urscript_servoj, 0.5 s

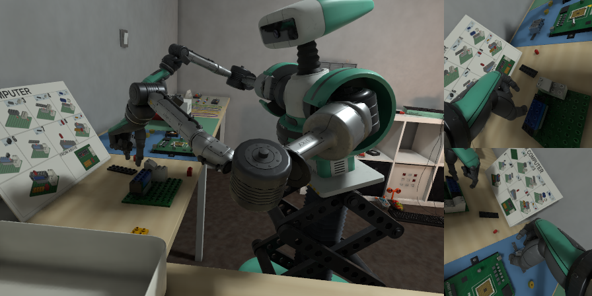R joints 109 72 -75 108 89 -71 13, 559 -266 188, -1 0 -100, 91 42 -1, 25, tips 15 19 124, 15 74 125, 6 44 74, -10 40 66, -21 39 60. L joints 84 34 -60 96 71 -70 4, 592 31 94, 1 -2 -100, -63 78 -2, 23, tips 15 -20 125, 15 -74 125, 6 -43 74, -10 -40 66, -21 -39 59. Torso joints 132. Base. Camera 464 778 379, -15 -94 -31, -99 14 6
servoj([1.8997, 1.2612, -1.3100, 1.8925, 1.5542, -1.2318, 0.2233]) # right
rq_move(190) # right
set_thumb([0.015, 0.019, 0.124]) # right
set_index([0.015, 0.074, 0.125]) # right
set_middle([0.006, 0.044, 0.074]) # right
set_ring([-0.010, 0.040, 0.066]) # right
set_little([-0.021, 0.039, 0.060]) # right
servoj([1.4722, 0.6004, -1.0535, 1.6821, 1.2450, -1.2230, 0.0616]) # left
rq_move(193) # left
set_thumb([0.015, -0.020, 0.125]) # left
set_index([0.015, -0.074, 0.125]) # left
set_middle([0.006, -0.043, 0.074]) # left
set_ring([-0.010, -0.040, 0.066]) # left
set_little([-0.021, -0.039, 0.059]) # left
set_torso([0.132])
set_base([0.000, 0.000, 0.0000])

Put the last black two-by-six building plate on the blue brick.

servoj([1.9001, 1.2614, -1.3097, 1.8937, 1.5544, -1.2320, 0.2243]) # right
rq_move(191) # right
set_index([0.015, 0.075, 0.125]) # right
set_middle([0.007, 0.044, 0.073]) # right
servoj([1.4789, 0.4766, -1.0483, 1.5010, 1.3842, -1.2192, -0.2664]) # left
rq_move(192) # left
set_middle([0.006, -0.044, 0.074]) # left
set_base([0.000, 0.000, 0.0001])
